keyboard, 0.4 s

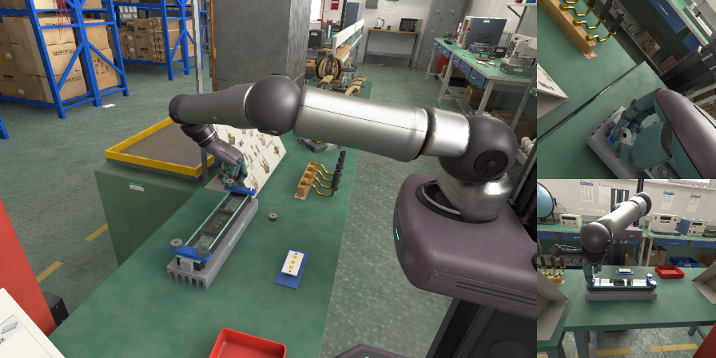R -92 462 800, -2 100 -1, 100 2 -3, 17, tips 16 30 124, 24 62 125, 6 63 125, -10 42 56, -22 42 51. Base. Camera 1376, 2 49 87, 100 -4 0

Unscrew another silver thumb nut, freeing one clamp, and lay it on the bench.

> q46 x15
